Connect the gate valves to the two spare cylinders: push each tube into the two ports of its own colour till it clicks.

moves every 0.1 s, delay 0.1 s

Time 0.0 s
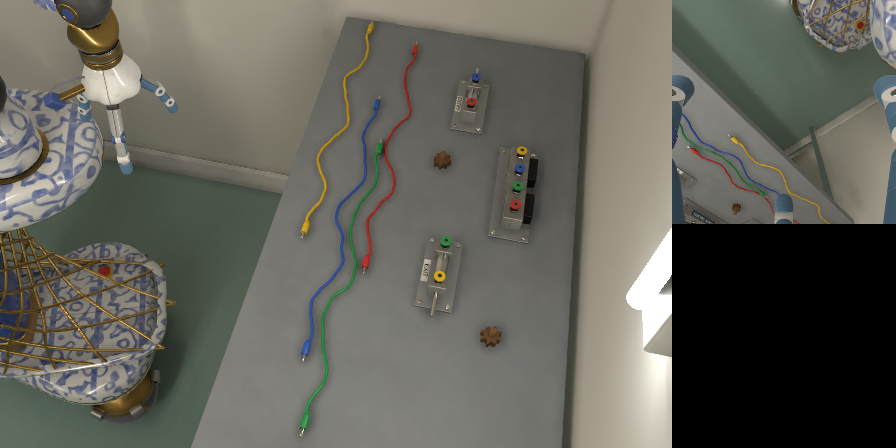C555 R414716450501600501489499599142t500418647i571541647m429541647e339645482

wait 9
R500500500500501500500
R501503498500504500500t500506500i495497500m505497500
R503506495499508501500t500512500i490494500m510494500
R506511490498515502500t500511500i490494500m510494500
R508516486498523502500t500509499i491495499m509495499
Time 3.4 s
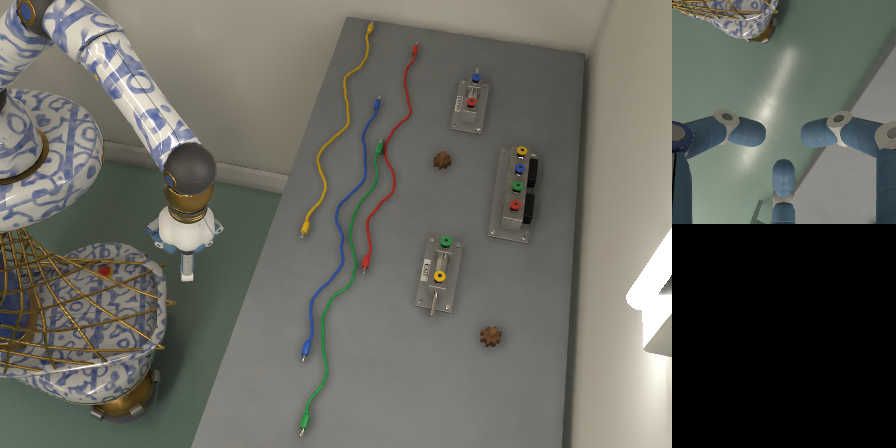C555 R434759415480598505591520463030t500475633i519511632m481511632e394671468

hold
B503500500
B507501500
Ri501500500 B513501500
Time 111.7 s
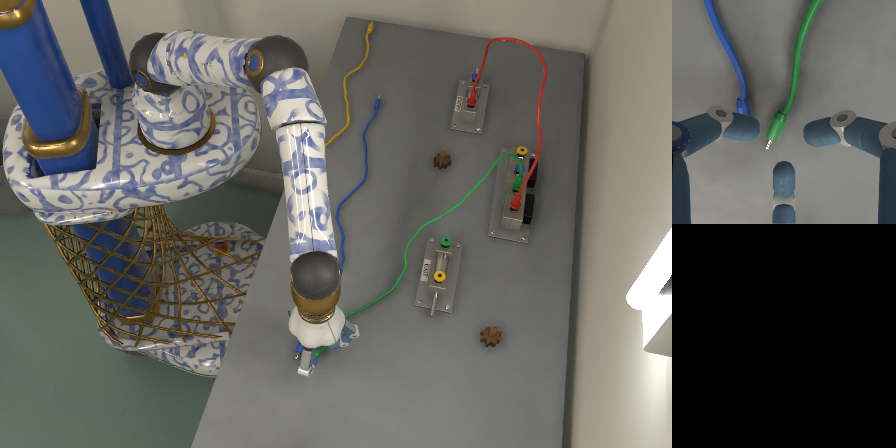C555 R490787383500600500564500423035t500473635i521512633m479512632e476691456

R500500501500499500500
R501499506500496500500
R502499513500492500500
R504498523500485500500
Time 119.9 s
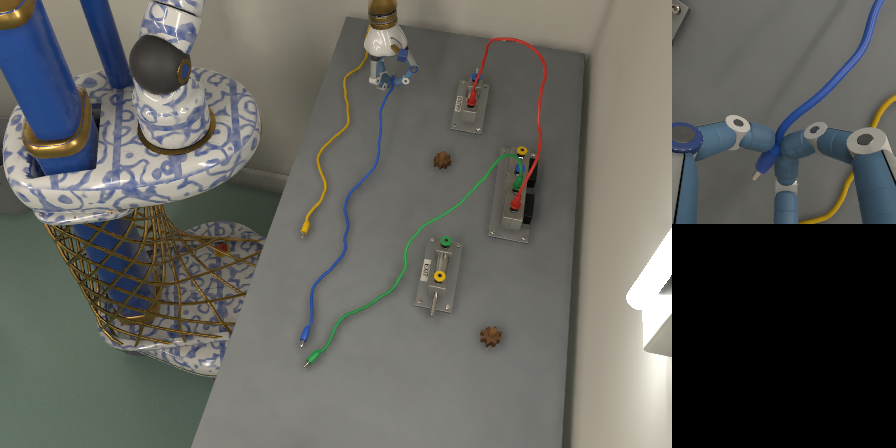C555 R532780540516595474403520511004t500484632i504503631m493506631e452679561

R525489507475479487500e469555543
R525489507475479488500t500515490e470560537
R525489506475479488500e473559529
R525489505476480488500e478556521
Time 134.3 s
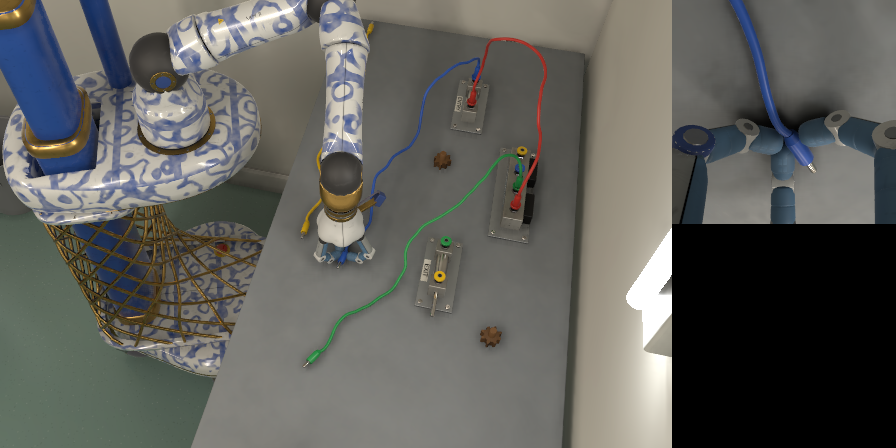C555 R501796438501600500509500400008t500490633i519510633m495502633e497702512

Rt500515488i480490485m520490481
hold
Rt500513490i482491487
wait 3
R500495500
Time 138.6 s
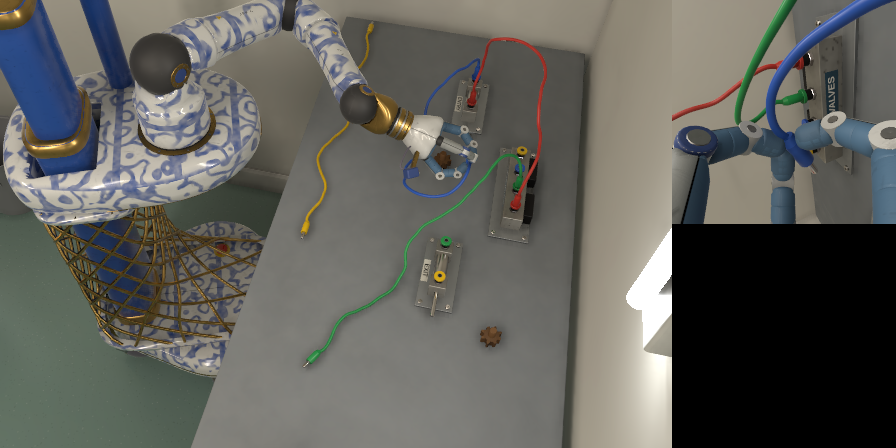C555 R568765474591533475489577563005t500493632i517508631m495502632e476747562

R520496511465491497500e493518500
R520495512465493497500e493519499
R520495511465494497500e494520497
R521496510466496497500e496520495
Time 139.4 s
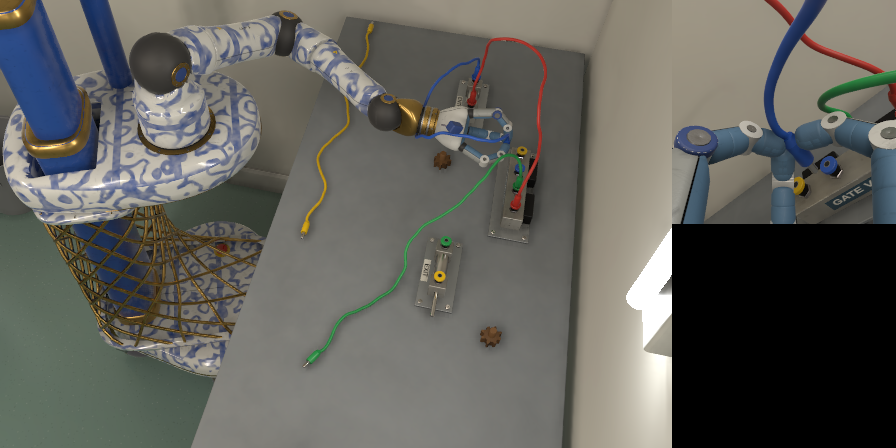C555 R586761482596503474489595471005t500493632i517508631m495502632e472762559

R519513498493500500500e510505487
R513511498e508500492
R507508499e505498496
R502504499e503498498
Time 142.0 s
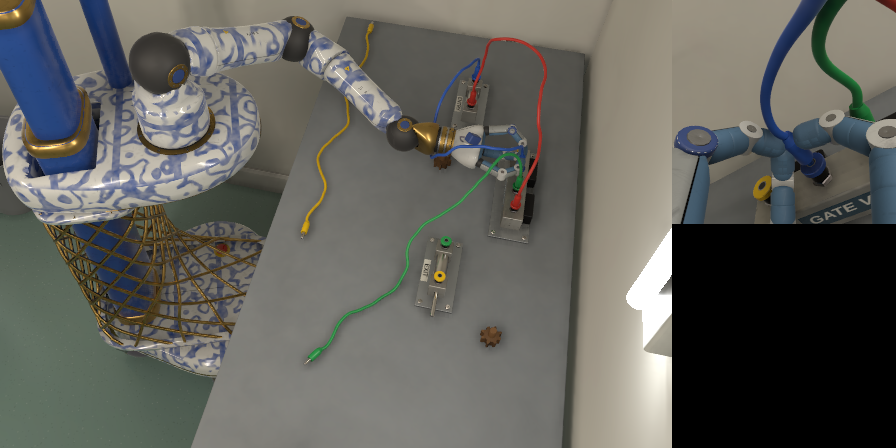C555 R596775483597500475489590458004t500493631i517506631m495501632e478760554

R500514499e502500498
R500515499e502500498
hold
Ri466490468
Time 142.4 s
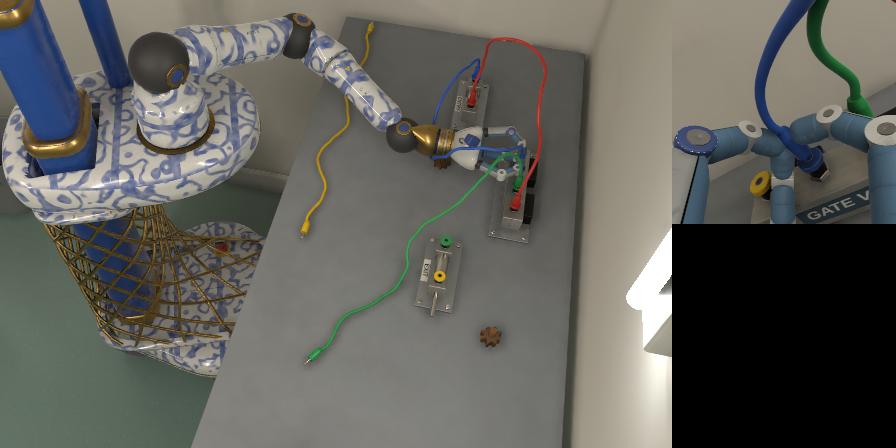C555 R595776483597500475489590458005t500492632i520502631m496501632e479758554

Rt500525476
hold
R501508499
R501500499e502493501
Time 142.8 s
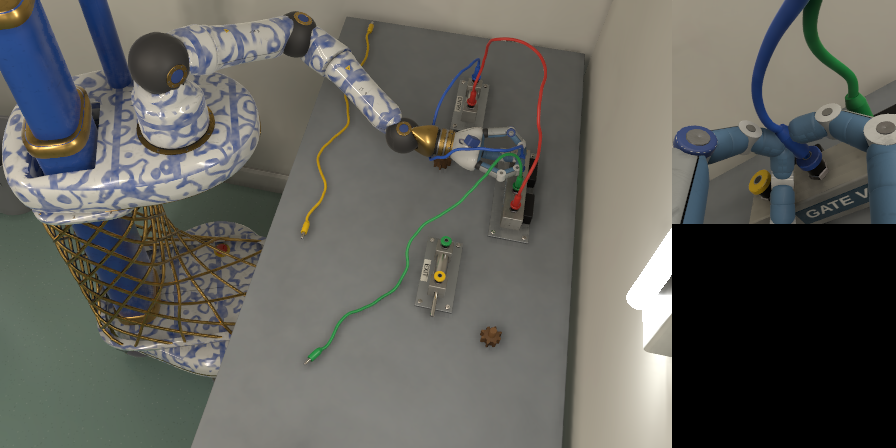C555 R595776483597501475489590458005t500492632i520501631m496501632e480757554

R500490499e505481503
R500486499e504482503
R500484499e503486502
R500487499
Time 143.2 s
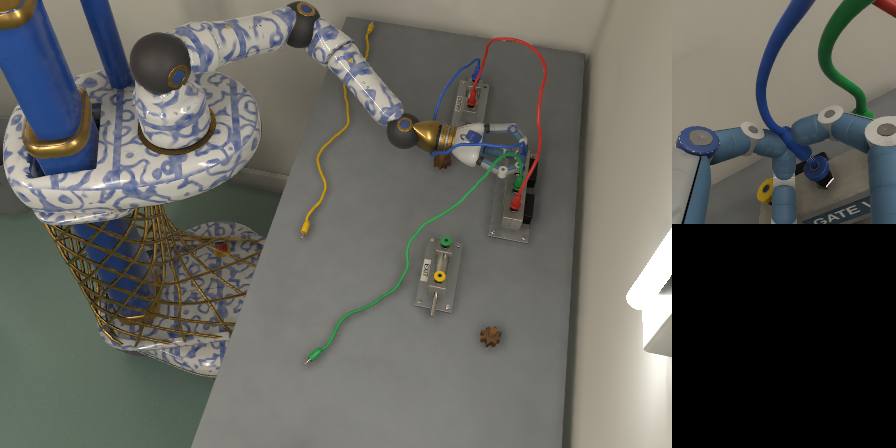C555 R595772483597501475488590458004t500494632i519504631m496502632e481751555

R500488500
R500491500
hold
R500500500
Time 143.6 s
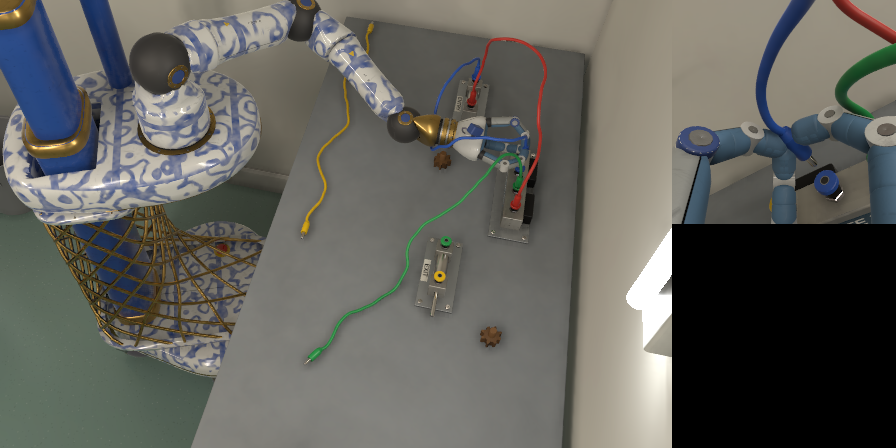C555 R596768482597501475488590458004t500494632i519504631m496502632e482747556

hold
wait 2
R494496501
R487492501499500502500
R479489500495502505500
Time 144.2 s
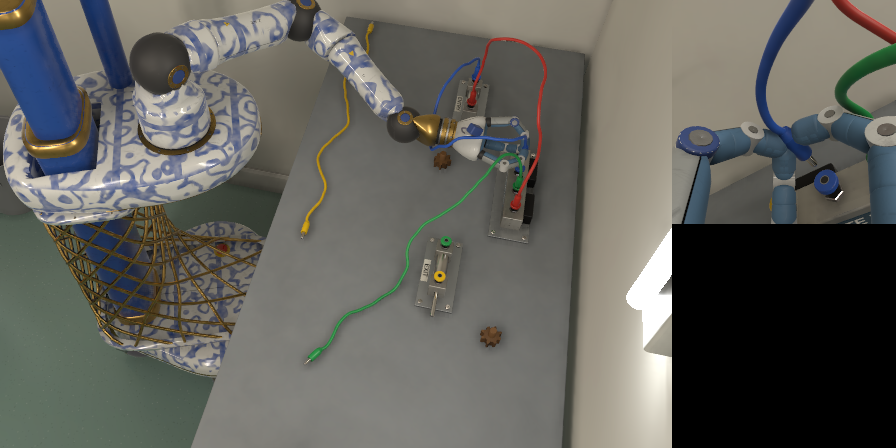C555 R595768483597501475488590458004t500494632i519504631m496502632e481747556

R473489496491503509500
R467493492486504516500
R463497487483505521500
R461502483481506525500
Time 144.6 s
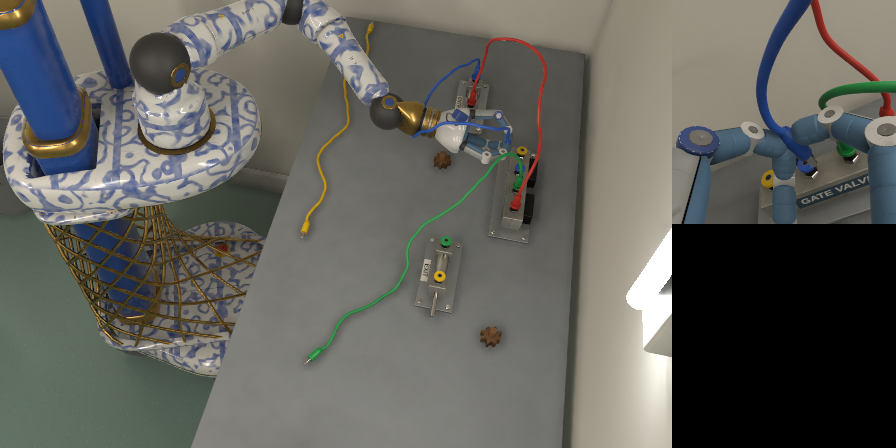C555 R584764481595511471475581448004t500494632i519504631m496502632e477740563

R461505480479505528500
R461506479480504530500
R460506478482502531500e497451499
R458506477485499532500e501446491
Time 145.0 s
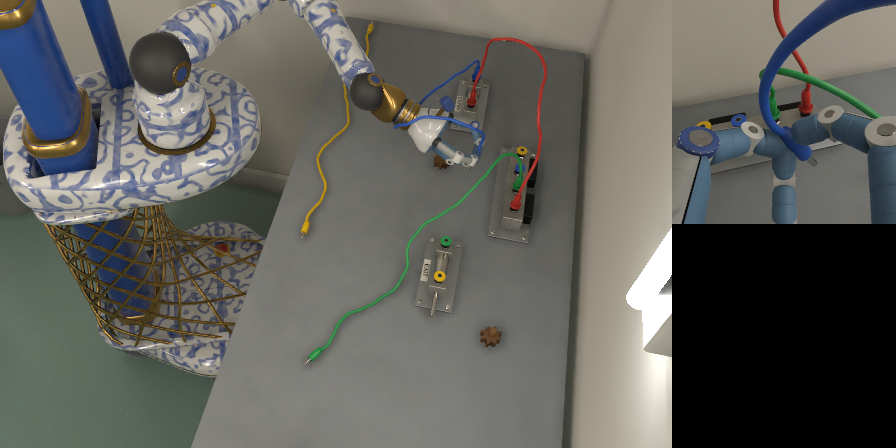C555 R567767474583535457445548432004t500494632i519504631m496502632e473727567

R458507476488496533500
R457508475490493534500
R456507475493490534500
R455507474497487533500
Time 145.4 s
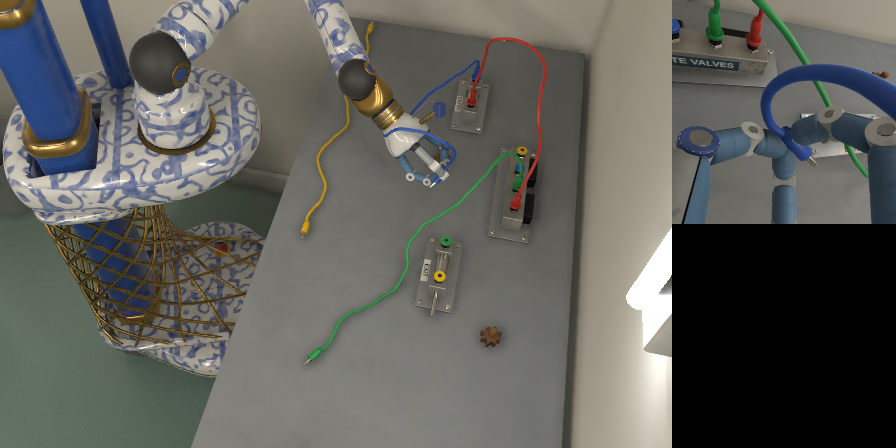C555 R548771464563561452436505423004t500494632i519504631m496502632e473707562

R455507473500484531500
R454507471504480529500
R452505468509476527500
R453504467516476521500e522461436
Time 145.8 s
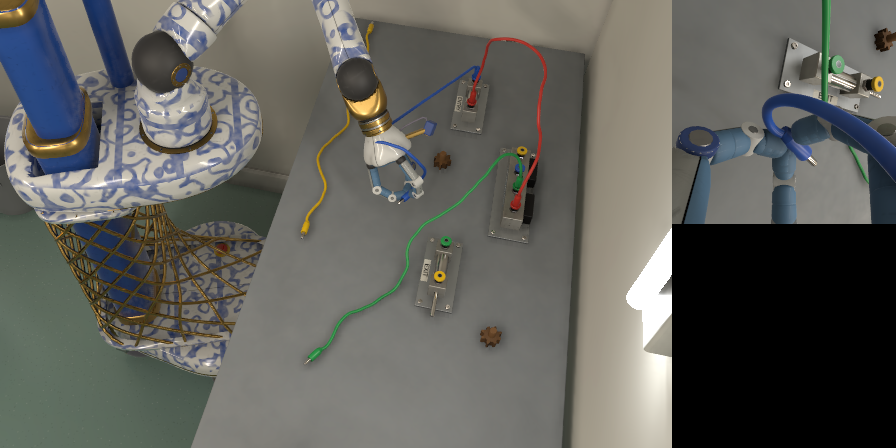C555 R532776457536582455456472415004t500494632i519504631m496502632e477697554

R497498497501501498500e499499500 B500500500
R503496500504510486500e496499504
Re509475477
hold
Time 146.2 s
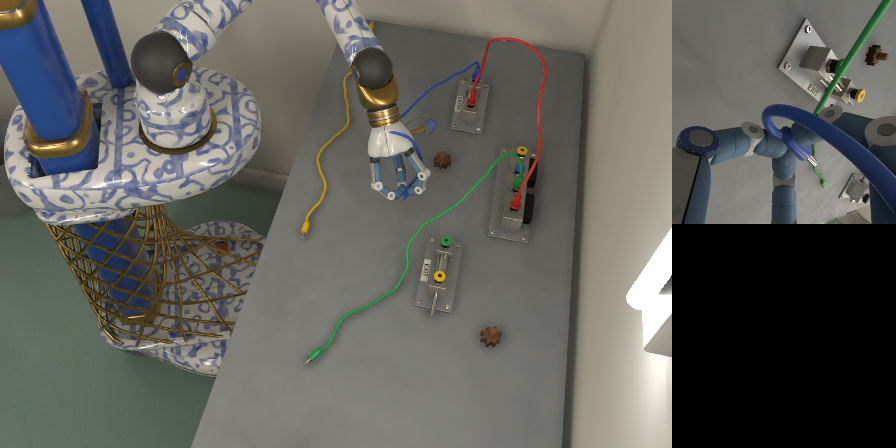C555 R529775456523578442479446418004t500494632i519504631m496502632e476708560

hold
hold
R498499496t500522476
R498499497512500493500m529484459
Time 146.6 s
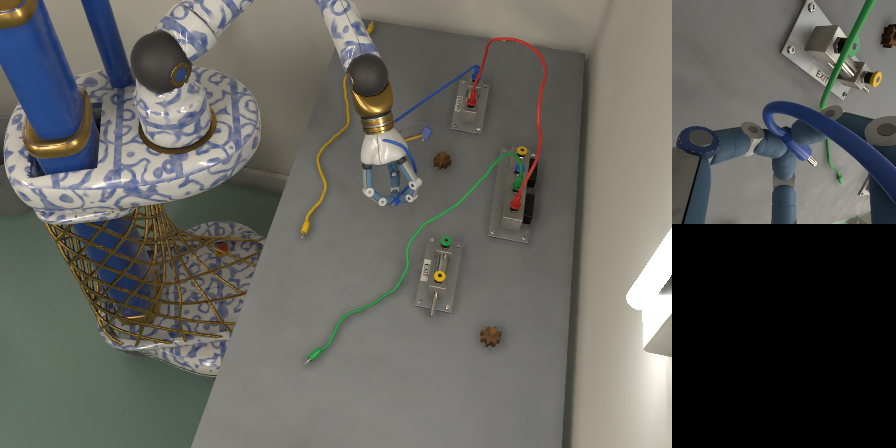C555 R528777455523581447475452416004t500494632i519504631m496502632e477705558

R498499498t500521476m528485459
hold
R499499498t500520477m528486460
R499499498t500519477m527487460
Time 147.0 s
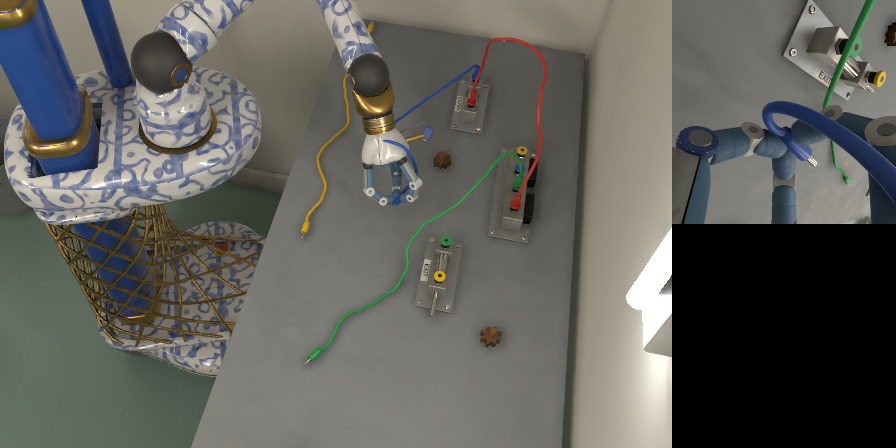C555 R529777456523583448472455415004t500494631i519504631m496502632e478704557

R500499498
R500499498t500518477m527488461
R500499499t500517478m526488462
R499499498508500494500t500518478m527487462
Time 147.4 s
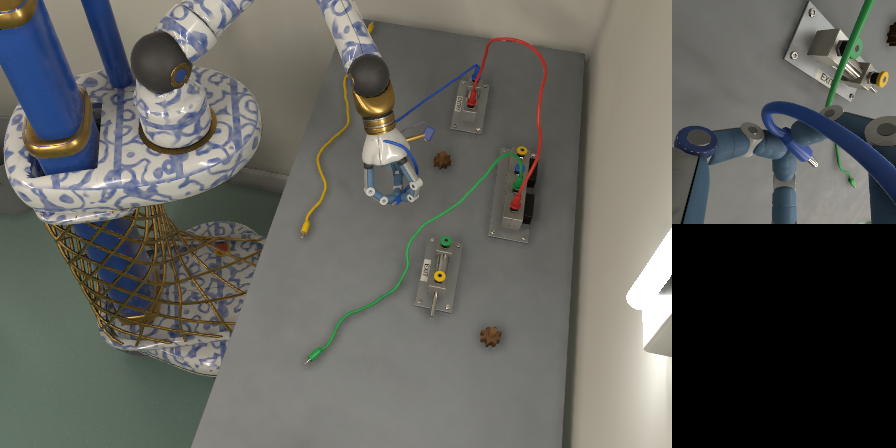C555 R529777456524583450470457415004t500494630i519504630m496503631e478704557

R499499497511511488500t500519479i466488469m527486463
R499498497514523482500t500520479m528486463
R499498498517534476500t500521479m528485463
R500499498518541472500e503494493
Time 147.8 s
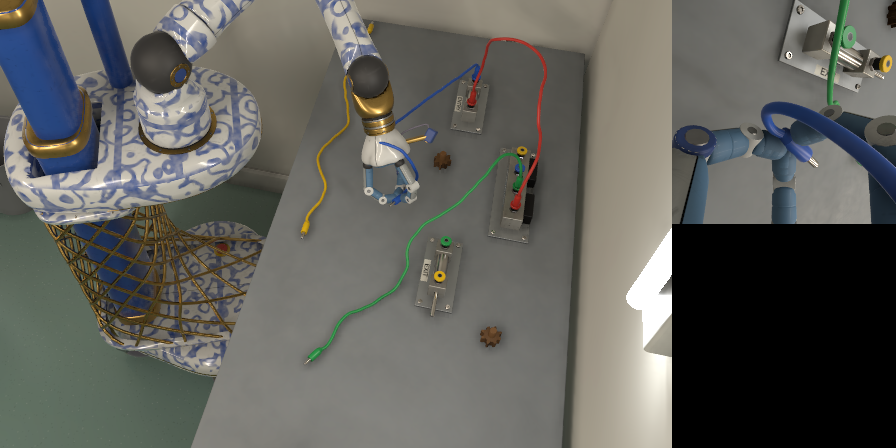C555 R529777456525584451449468420004t500494630i519503630m496502630e478703556

R500499499518544472500
R501499500518544472500t500522479m529484463
R501499500518545472500m529484462e502496495
R501499499518546473500t500521479m529485462
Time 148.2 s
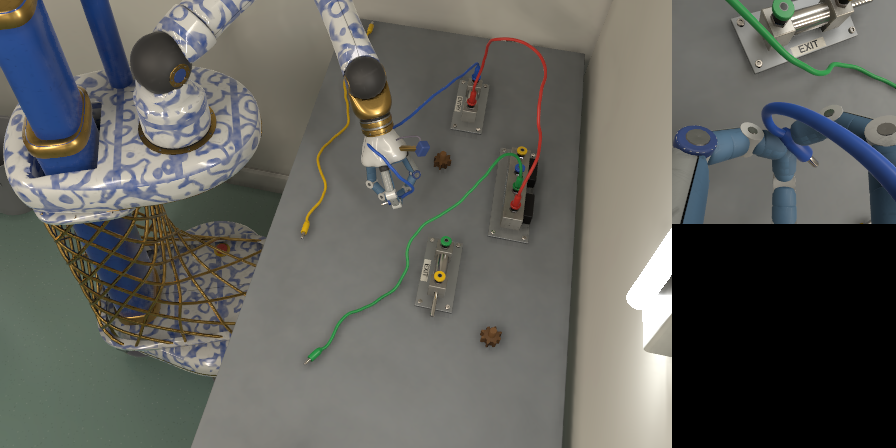C555 R529777456526584453407510465004t500494630i519503630m496503631e478703556

R501499500518546474500t500522478m529483461
R501500500517546474500e501501500
R500500500516546475500
R500500500516546475500
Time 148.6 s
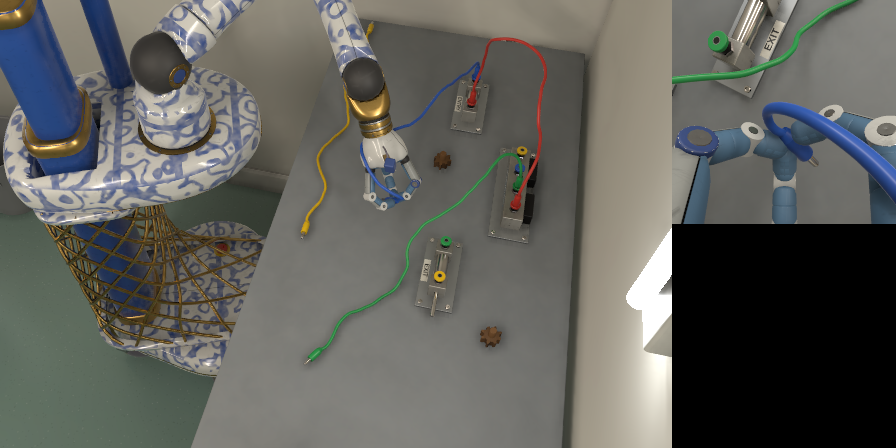C555 R529777456528585455418545534004t500494631i519503631m496503631e479703555

R500499500516546475500e501503500
R500499500516547475500
R500500500516547476500
R500500499516546476500
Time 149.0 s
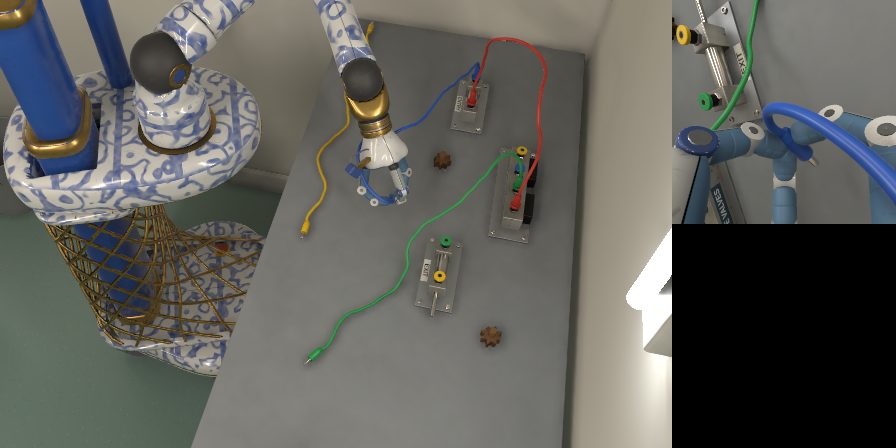C555 R529777456529585455478551583004t500494631i519503631m496503631e479704556

R500499499516547475500e501503500
R500499499516547475500
R500499500517547475500
R499500499516543476500
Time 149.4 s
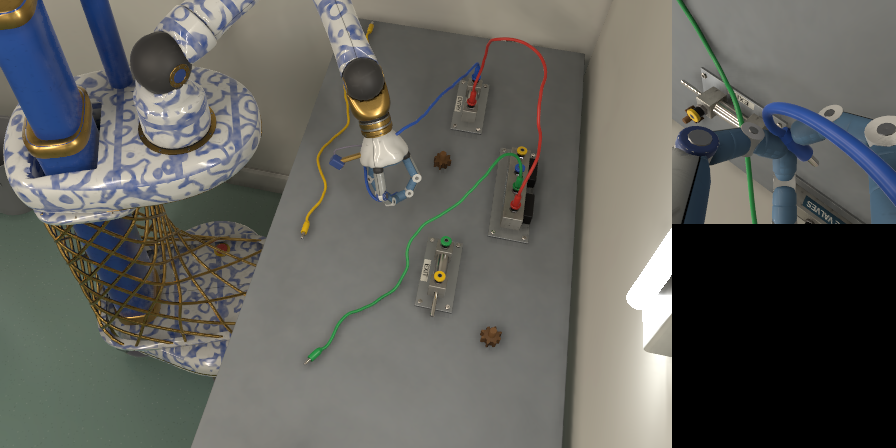C555 R529777456528584454552526581004t500494631i519503631m496503631e479706556

R499499499514537479500e501500499
R499499499511527485500
R500499499507514492500
hold
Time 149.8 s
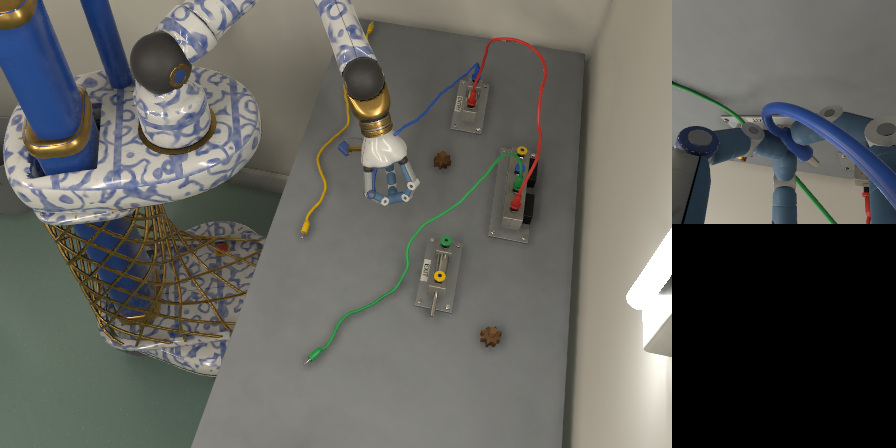C555 R529777456528584454590494544004t500494631i519503631m496503631e479707557

R500500500
hold
hold
hold
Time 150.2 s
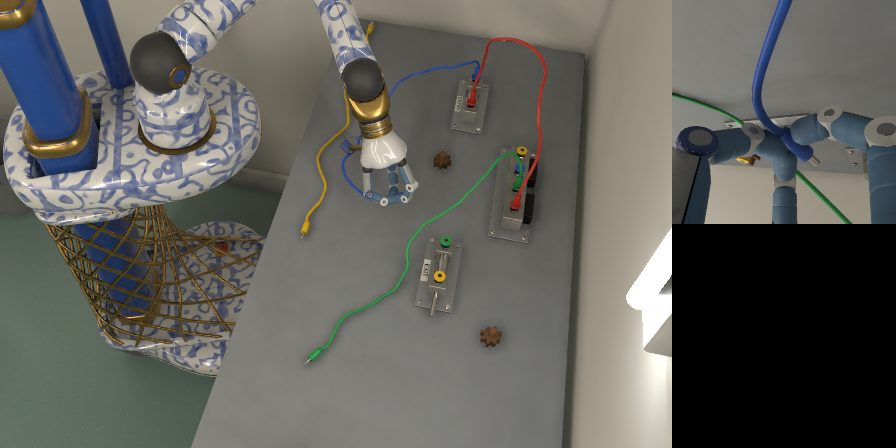C555 R529777456528585456591491540004t500495631i519503631m496503631e479706556

hold
hold
hold
hold
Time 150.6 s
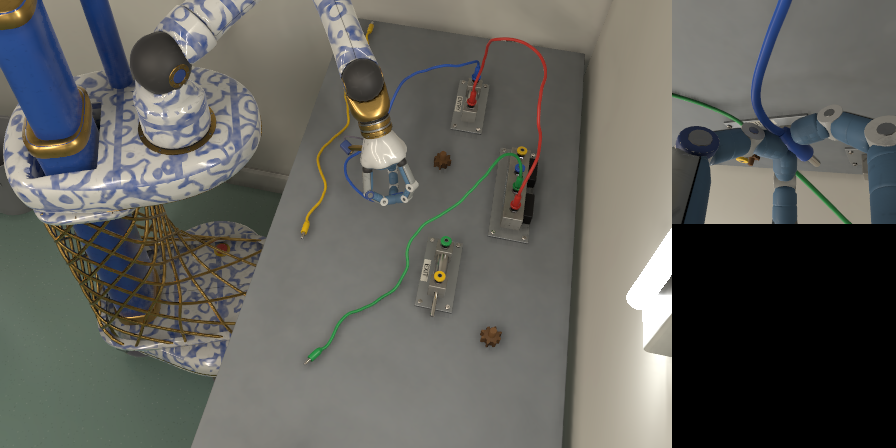C555 R529777456529585456591490540004t500495631i519503631m496503631e479706556

hold
hold
hold
hold
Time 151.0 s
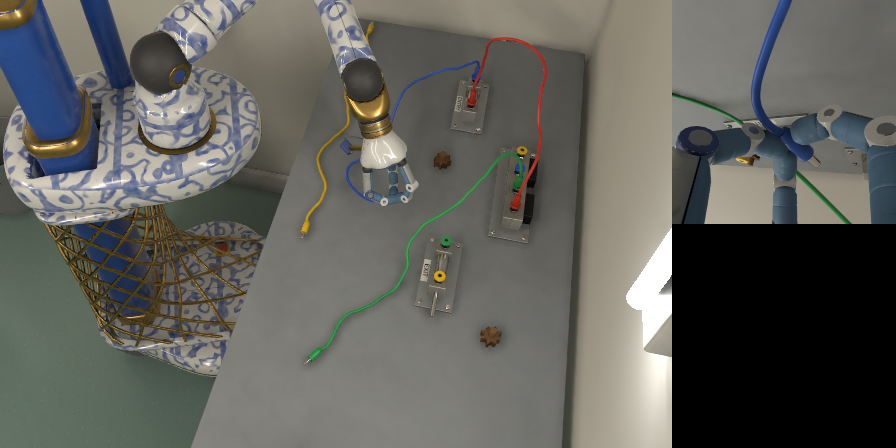C555 R529777456529585456591490540004t500495631i519503631m496503631e479706556

hold
hold
R497501499501505500500
R494502497504511499500
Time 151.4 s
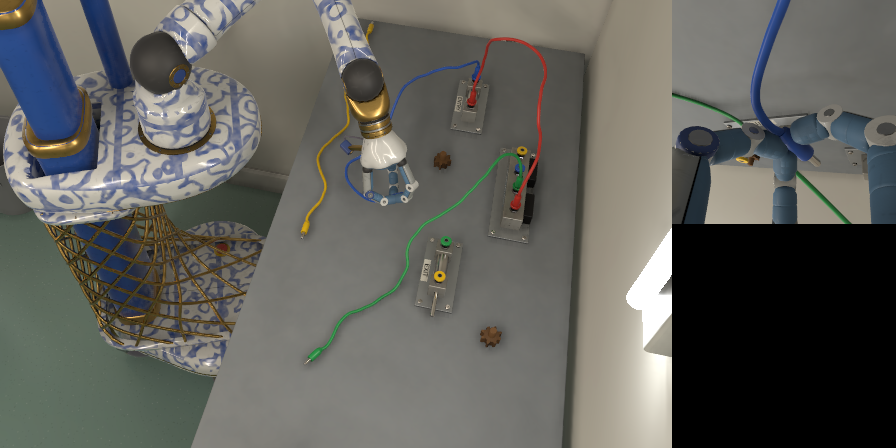C555 R529777456529585456591490540004t500495631i519503631m496503631e479706556

R491504495508519499500
R487506493511525498500
R484508491512530498500
R483508491513532498500
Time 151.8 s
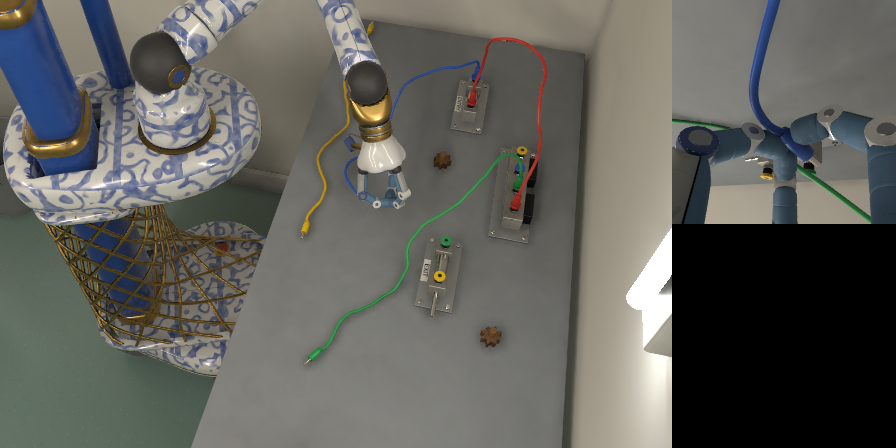C555 R525779454519589459598486515004t500495631i519503631m496503631e482706553

R483508491514532498500e517504478
R483508490514532498500e517503476
R483508490513532498500
R483508490513532498500
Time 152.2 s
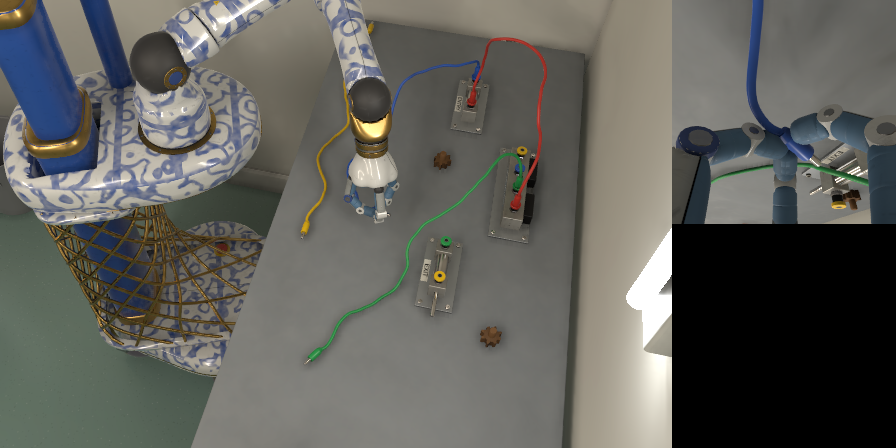C555 R517783451506596471593484467004t500495631i520503631m496503631e488707544

R483508491514533498500
R483509490514532498500
R484512491512528498500
R487515493509522498500
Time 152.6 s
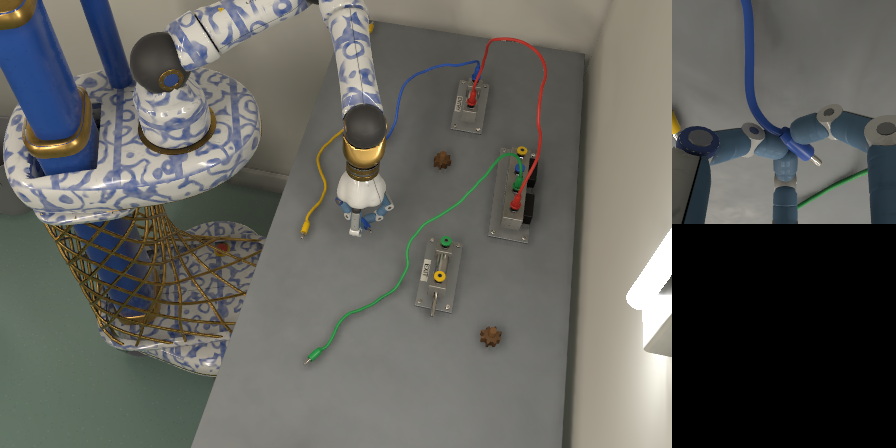C555 R510786447500599490567493426004t500495631i520503631m497503631e494706531

R492517496506514499500
R496517498503507500500
R498514500
R499509500i467488468m528482462
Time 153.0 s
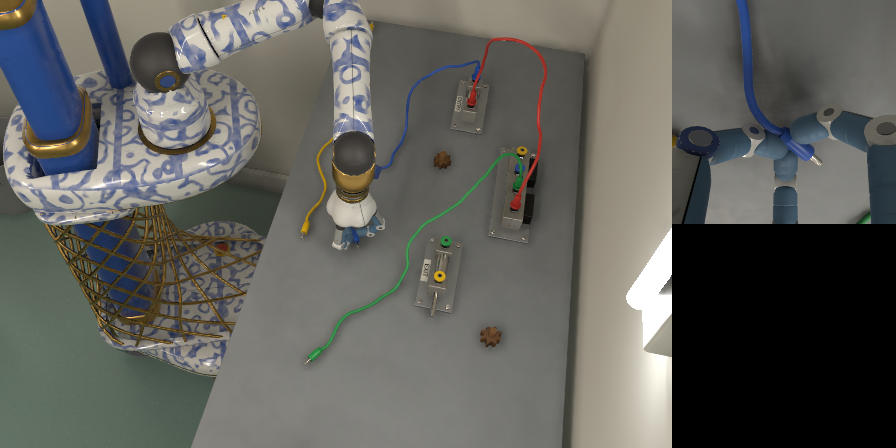C555 R506793446500600500548500412004t500495631i520502631m497503631e497708523

R500503500500500499500t500513487i472491478m520487476
Rt500496498i487500493m500498494
R500499500500500500500t500481502i501508501m483508501
R500500500t500479504i503510502m481510502
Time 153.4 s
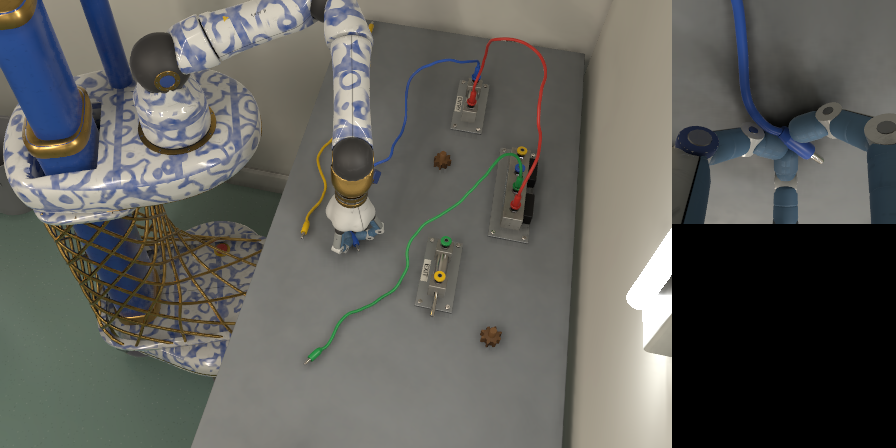C555 R506796446501600500547499412005t500493630i521501631m497503631e497709522

Rt500479504i505510502m483510503
Rt500490501i503507502m491505502
Rt500498499i501503500m497502500
Rt500503499
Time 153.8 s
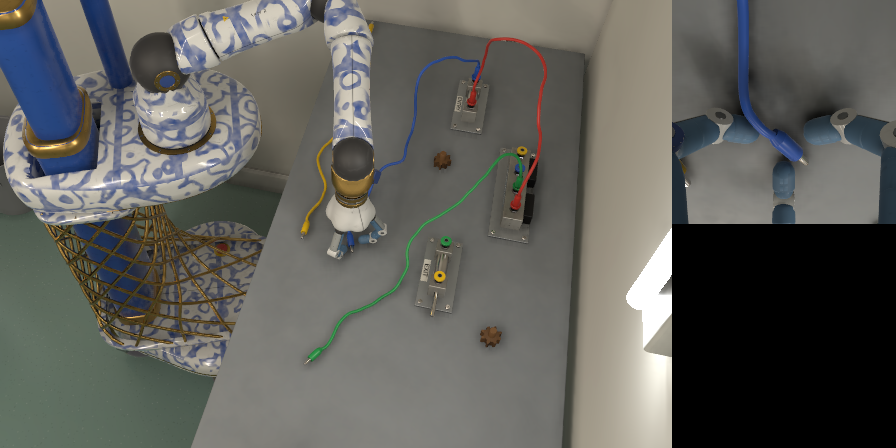C555 R506796446500600500547500412038t500470634i523513633m478512633e497709522

hold
Rt500502500
hold
R500499500t500501500e501504500
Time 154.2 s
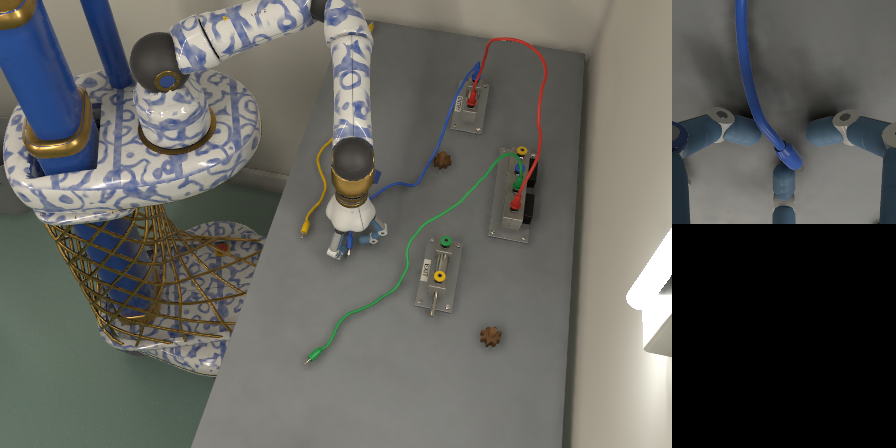C555 R506796446500600500547500412037t500473633i523513632m477513632e497709522

R500495500
R500490500
R500482500
R500477500
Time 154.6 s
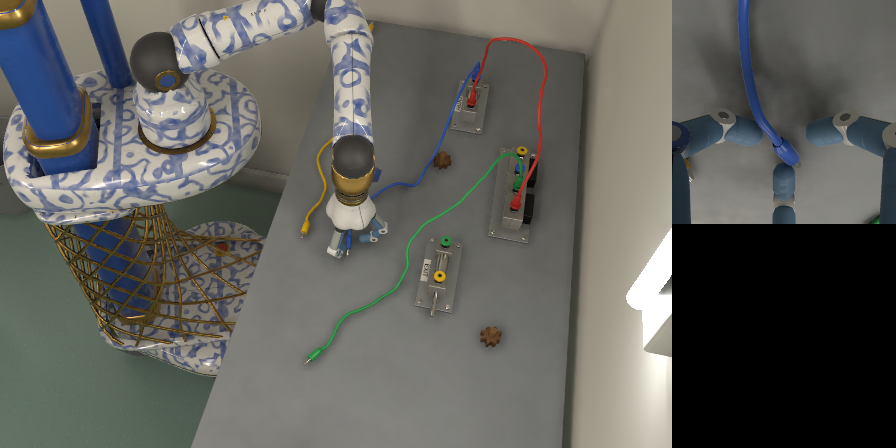C555 R506794446500600500547500412036t500474633i523513632m477513632e497709523

R500480500
R500486500
R500493500
hold
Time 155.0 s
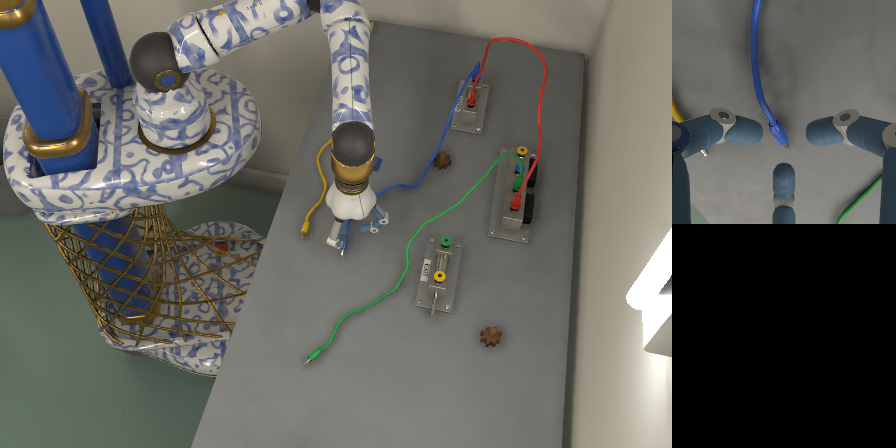C555 R506786446500600500547499412036t500474633i523513632m477513632e496704524

hold
hold
hold
hold
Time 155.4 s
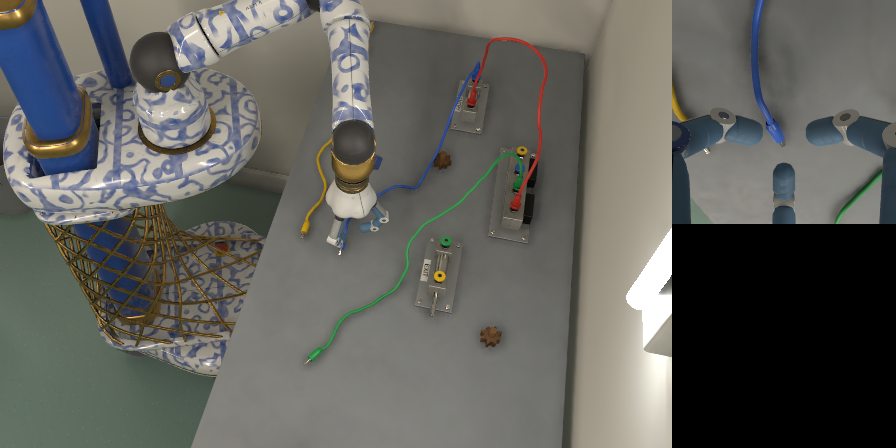C555 R506785446500600500547500412036t500474633i523513632m477513632e496704524

hold
hold
R499500500500496500500t500501500i499499500m501499500
R499500499500491500500t500505498i493496497m507496497
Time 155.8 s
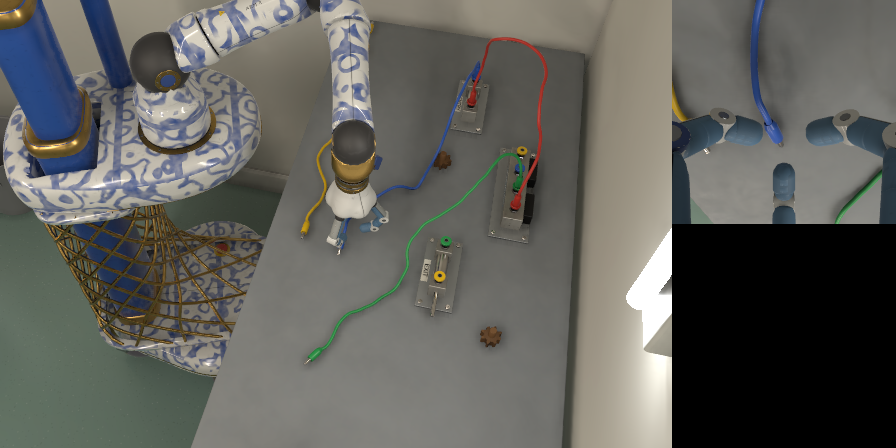C555 R506785446500600500547500412036t500474633i523513632m477513632e496704524

R498500499500483500500t500502499i498499499m502499499
R496501498501476500500t500506497i493496496m508496496
R495501498501470500500t500498501i502501502m498501502e499495496
R495502497500467500500e499496496
